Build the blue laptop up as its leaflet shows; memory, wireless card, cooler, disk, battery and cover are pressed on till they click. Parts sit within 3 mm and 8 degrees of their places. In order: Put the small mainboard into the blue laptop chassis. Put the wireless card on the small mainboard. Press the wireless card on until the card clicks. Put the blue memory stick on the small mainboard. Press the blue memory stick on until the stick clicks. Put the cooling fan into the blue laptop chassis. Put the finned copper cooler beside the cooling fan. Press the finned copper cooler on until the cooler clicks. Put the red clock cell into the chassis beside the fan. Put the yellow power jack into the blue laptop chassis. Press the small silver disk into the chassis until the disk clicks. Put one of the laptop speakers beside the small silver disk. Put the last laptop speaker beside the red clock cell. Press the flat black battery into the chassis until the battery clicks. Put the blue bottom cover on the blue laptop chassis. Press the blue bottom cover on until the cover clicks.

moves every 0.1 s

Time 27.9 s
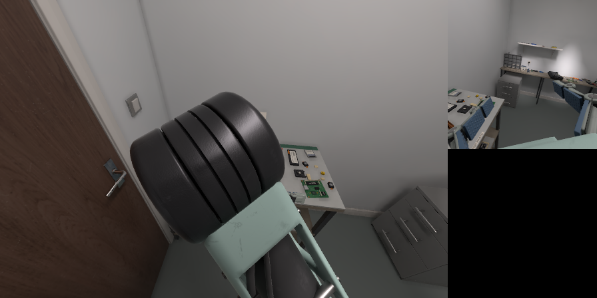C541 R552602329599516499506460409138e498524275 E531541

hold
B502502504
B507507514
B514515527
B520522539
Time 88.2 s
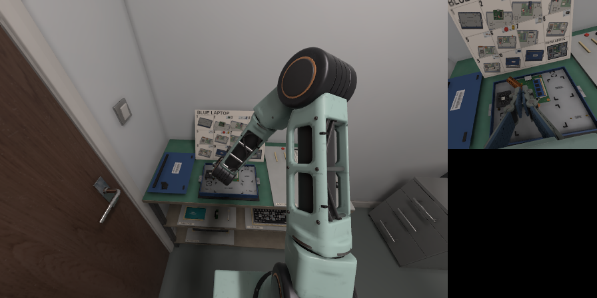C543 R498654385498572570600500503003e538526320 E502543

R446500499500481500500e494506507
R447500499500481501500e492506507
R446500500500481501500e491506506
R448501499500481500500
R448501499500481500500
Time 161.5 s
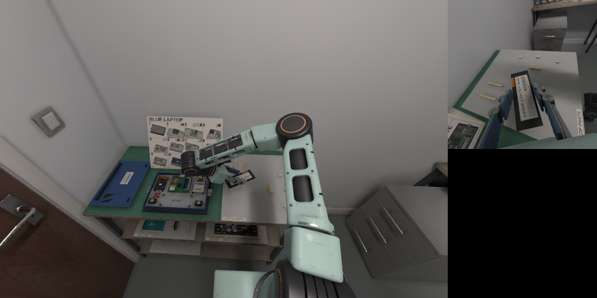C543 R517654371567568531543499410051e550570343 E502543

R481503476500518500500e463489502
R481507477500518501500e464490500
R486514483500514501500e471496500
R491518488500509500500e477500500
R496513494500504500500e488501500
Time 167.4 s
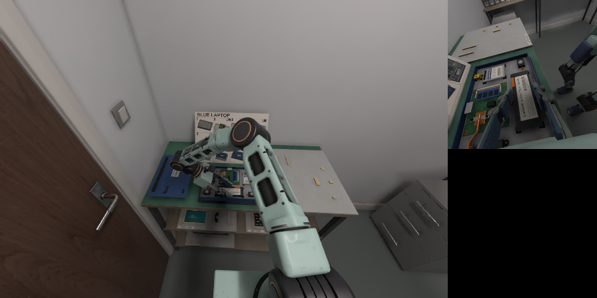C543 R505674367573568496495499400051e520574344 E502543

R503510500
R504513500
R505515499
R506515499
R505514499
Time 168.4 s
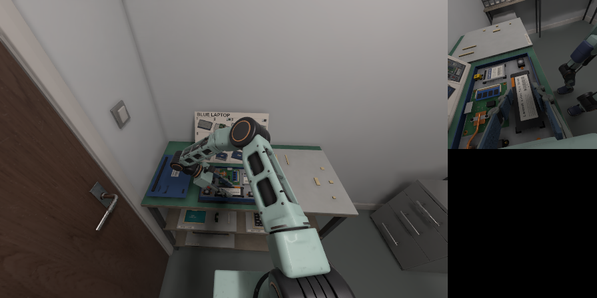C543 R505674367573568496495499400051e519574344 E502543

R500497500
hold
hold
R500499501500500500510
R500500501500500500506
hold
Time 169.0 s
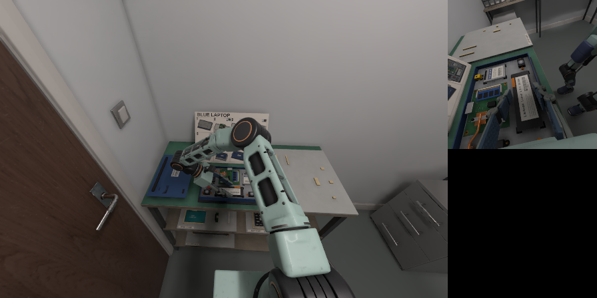C543 R505674367573568496495499400055e520574344 E502543

hold
R500501500
hold
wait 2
R500493500
R498483500
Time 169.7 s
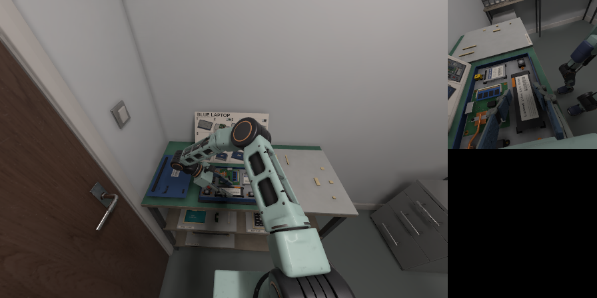C543 R505673367573568496495499400057e520574344 E502543

R491471501500496501500
R483466502500491501500
R474474503500486501500e490482493
R467485505500482501469e484491494
R464495506499481501500e480496494
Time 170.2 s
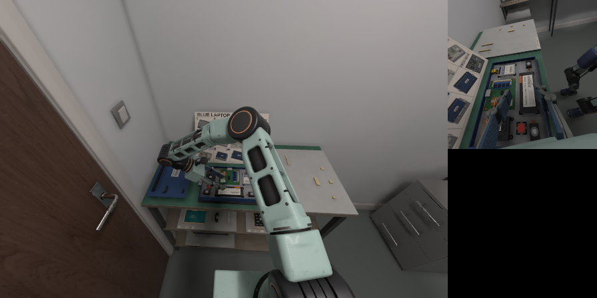C543 R494660369570570511515500401055e516564341 E502543

R463499507499481501500e480500495
R463500507500481502500e481501495
R462501508500481502500e482500494
R462500508499481502500e483499494
R462500509499481502500e485500495
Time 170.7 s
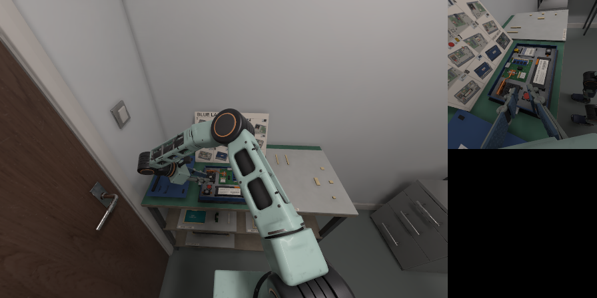C543 R476659372562572531546499411026e506564338 E502543

R462501510500481502500e486501495
R460501510500480502500e486502495
R460500511499480501500e488501495
R460500512499481501500e489501495
R459500512499481502500e490502496
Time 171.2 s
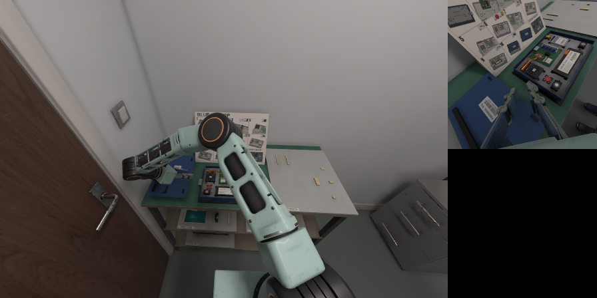C543 R452659378544574551577499436026e498565335 E502543

R460500512499481502500e492503497
R458501513499480501500e490504496
R458501514498480501500e491505497
R458501514498481502500e493506498
R458501515499481502500e493507498
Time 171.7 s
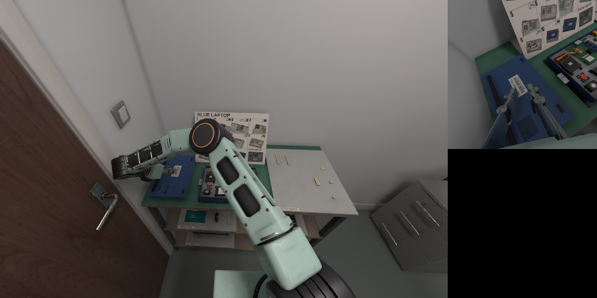C543 R429659386522576561594499467026e492568333 E502543

R457505515499481501500e491512498
R459510515499481501500
R471517512499486501500
R482521507499492501500
R492515503500496501500
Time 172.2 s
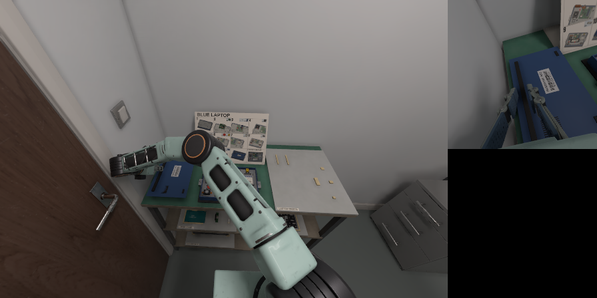C543 R411666392504578562600499494026e487576332 E502543

R498506501
hold
hold
R501509504
R502517507500500501500
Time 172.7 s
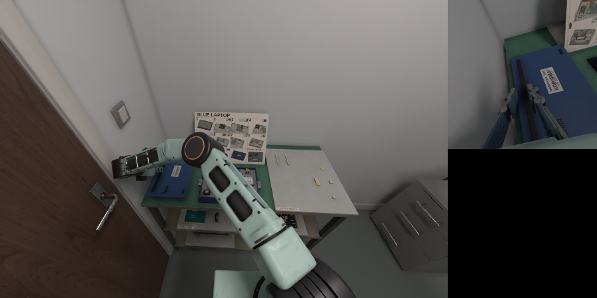C543 R410669393503578563600500496026e487578332 E502543

R502517507
R501511504
R500505502
R500502501
hold
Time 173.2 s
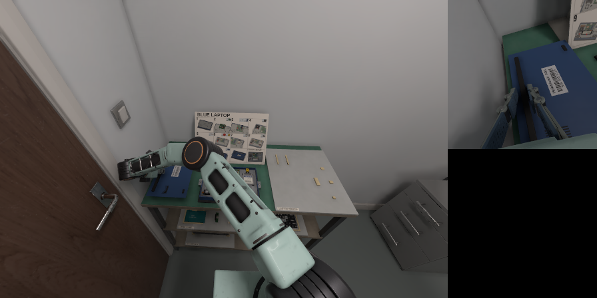C543 R411674395502578563600501495026e486581332 E502543

R500500499500500500482
hold
hold
hold
hold
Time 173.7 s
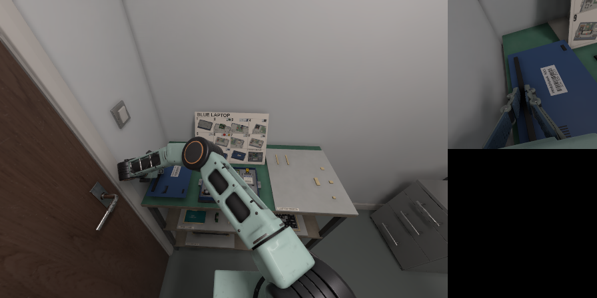C543 R411674395502578563600501495014e486581332 E502543

hold
hold
hold
R501496498500499500500e506498503
R502491495500498500500
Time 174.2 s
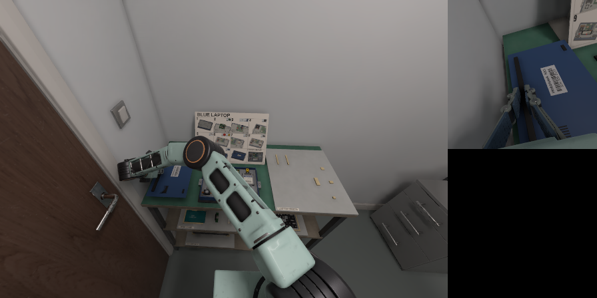C543 R411674394502578563600501496013e487581332 E502543

R504487490500496500500
R505483485500496500500
R506471482500497500500
R508462483499500499500e513471500
R517466490499507499500
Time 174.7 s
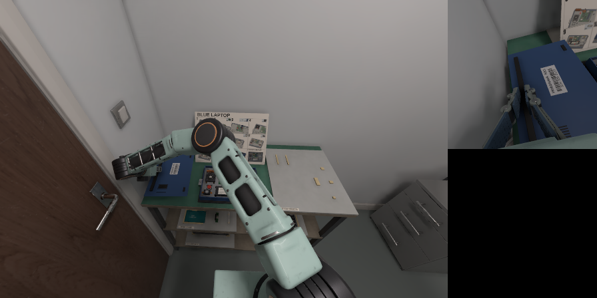C543 R415659386499578563600502500013e494568334 E502543

R527480499500515499500
R531491503500519499500
R532497503500520499500
R532499503500520499500e501504502
R531499503500519499500
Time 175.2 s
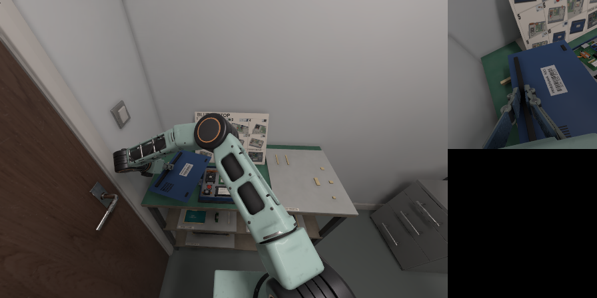C543 R432655387521578559594501466013e496564334 E502543

R531500503500519500500
R531499503500519500500
R531499502500519499500
R532499502500520499500
R532500502500519499500e506507505
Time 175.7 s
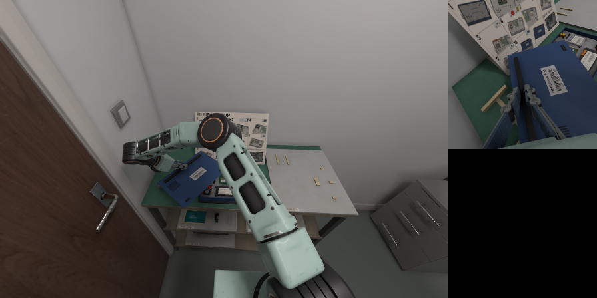C543 R449655389541578548575501434013e498565335 E502543

R530500502500518499500
R531500502500519499500
R530500502500519500500
R531500502500519500500
R532499503500519499500
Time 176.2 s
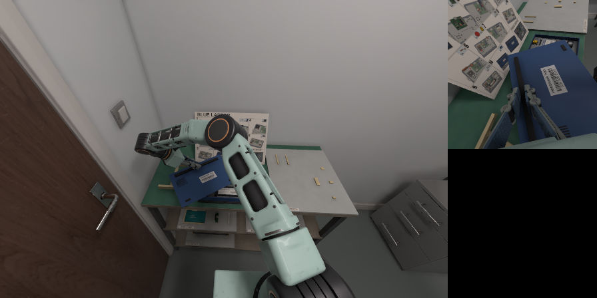C543 R466655390555578530547501412013e502568338 E502543

R531499502500519499500e510508506
R530500502500519500500
R531501502500519500500
R531500502499519499500
R531503502499519499500
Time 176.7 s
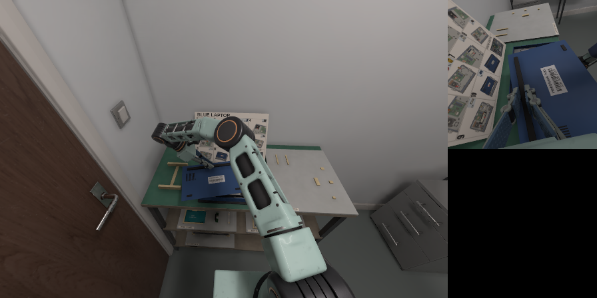C543 R483656392562578508513500401013e508571341 E502543

R529508502500517500500
R522517501500513500500
R513521500500508500500e504518505
R506515500500504499500
R502505500
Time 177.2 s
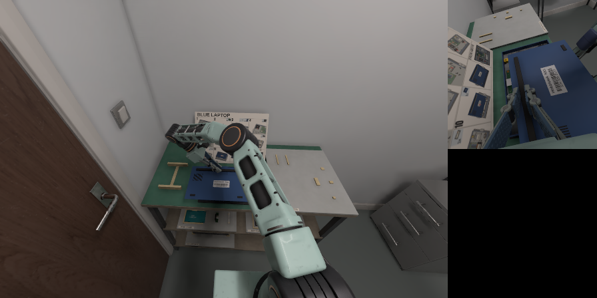C543 R491663392563578497495500400013e512578343 E502543

hold
hold
R509502505
R519504509
R529507513500500501500
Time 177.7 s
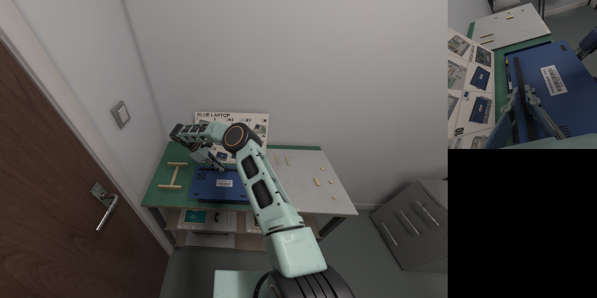C543 R496665395563578497495500400013e514578344 E502543

R534509516500500501500
R527509512
R515509507
R506507503
R502506501
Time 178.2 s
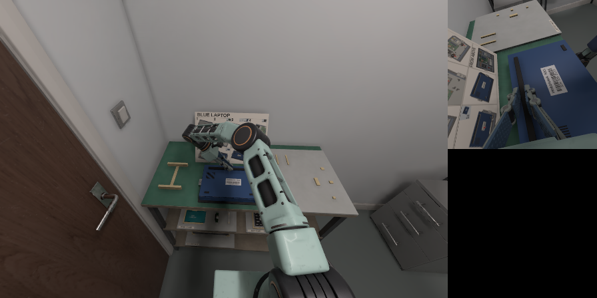C543 R507670400562578497495500400013e521579345 E502543

R500506500
R499505500
R499504500
hold
hold
R499502500500500501511
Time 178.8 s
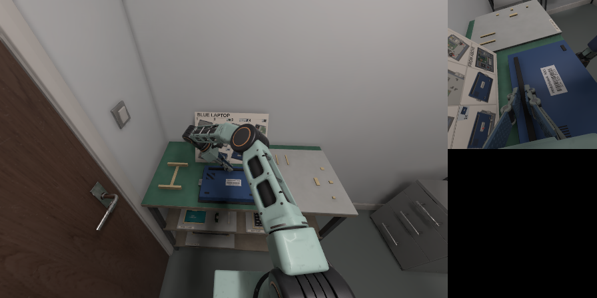C543 R507670400562578497495500400013e520580345 E502543

R499500500e504501501
R500499500500500500500
hold
hold
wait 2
R500496500
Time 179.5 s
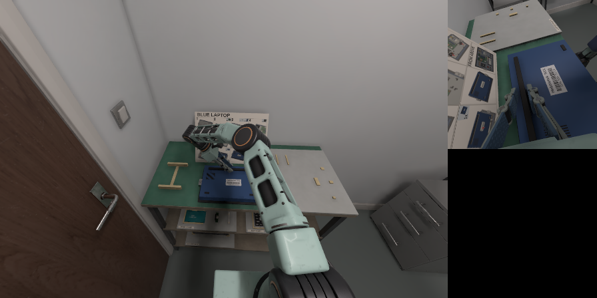C543 R507670399562578497495500400024e521580345 E502543

R500493500
R500493499
R500495496500499500485
R500497488500496500500
R500499479500493500500
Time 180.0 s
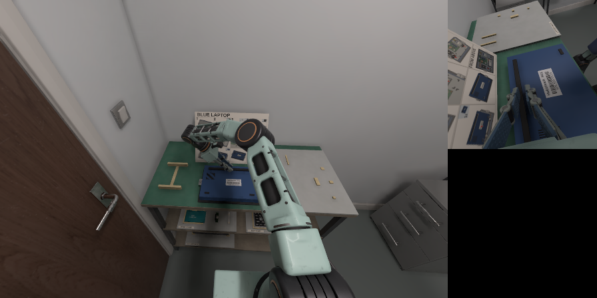C543 R507667396562578500500500400010e523576345 E502543

R500499473500492500500
R500500472500492500500e514483498
R500501471499491499500e513487498
R500501474499492499500
R499504484500495500500
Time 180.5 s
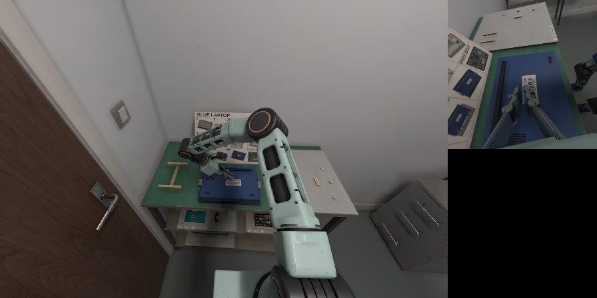C543 R506668381562578511516501401009e530566344 E502543

R499507495
R500508500
R500507501499501500500
R500506500
R500505500
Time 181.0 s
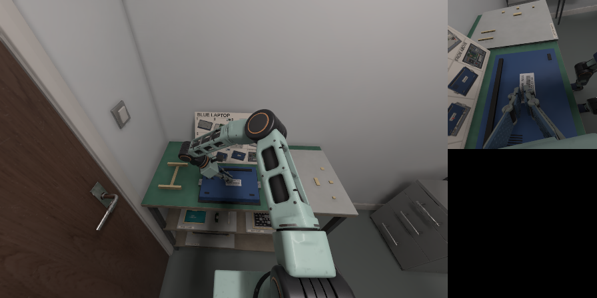C543 R506671381562578510516500401008e529568344 E502543

R500505500
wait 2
R502509500
R504512500
R505516501
R506519501
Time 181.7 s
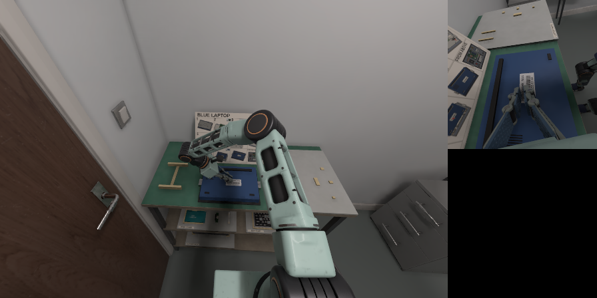C543 R506671382562577511516501401008e529568345 E502543

R506520501
R506518501
R503512501
R501505500
R500504500
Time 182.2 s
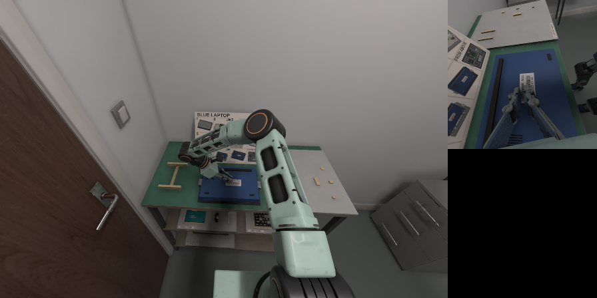C543 R506671381562578510516500401008e529568344 E502543

hold
hold
R501494500e505498500
R501482499500499500500
R504466495500495499500
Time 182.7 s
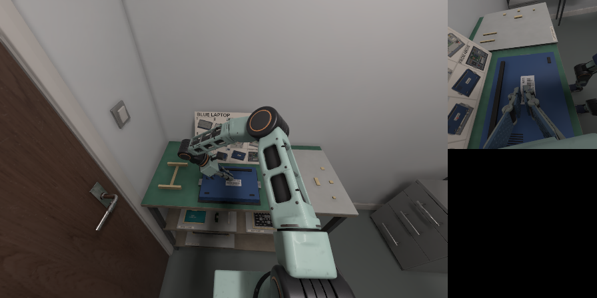C543 R506667380562578511516500401009e530565343 E502543

R506457488500491498540
R510460481501488497540e516461485
R512467477501484496540e517465484
R513471476501483496540
R512472476501483496539
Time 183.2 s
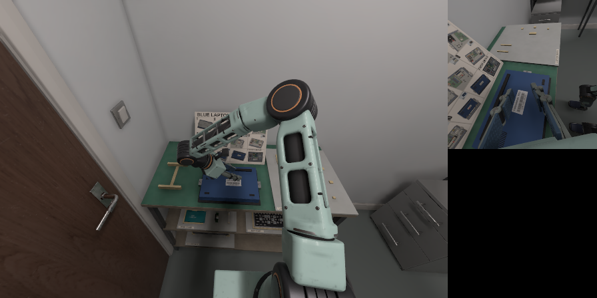C543 R512646369561573531544501410052e539545335 E502543

R511475479501485496500
R509481484501489497500
R504491492500495498500
hold
hold
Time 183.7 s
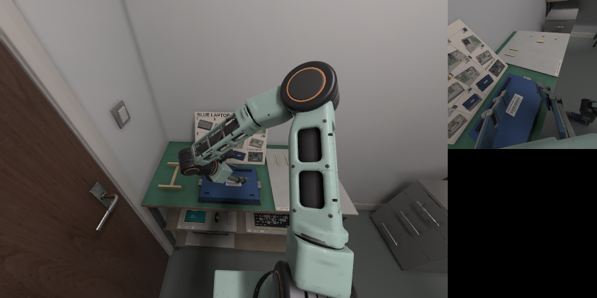C543 R515639363558571540556500417070e542534327 E502543

R500500500
hold
hold
hold
hold
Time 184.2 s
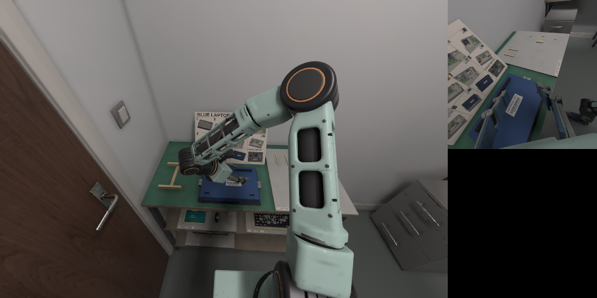C543 R515639363559571540556500417070e542534327 E502543

hold
hold
hold
hold
hold
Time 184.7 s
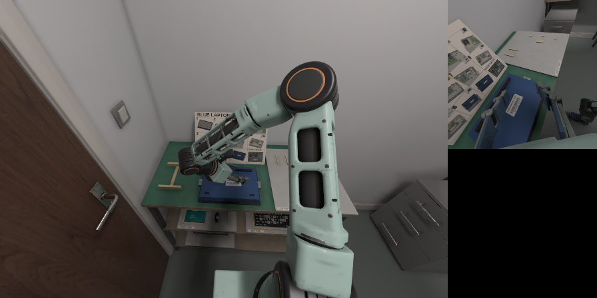C543 R515639363559571540556500417070e542534327 E502543

done
